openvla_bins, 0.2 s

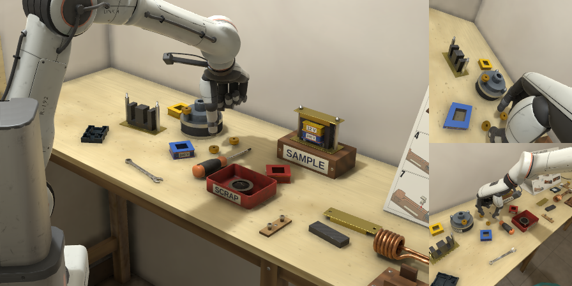R 0 -50 1758, -1 90 44, 11 -44 89, 22, tips 21 36 176, 22 97 178, 9 62 105, -14 57 94, -31 55 84. Base. Camera 799, 1 -90 -43

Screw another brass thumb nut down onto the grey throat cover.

128 139 133 127 129 128 41 128 128 128 128 128 128 128 128 128 128 128 128 128 128 128 128 128 128
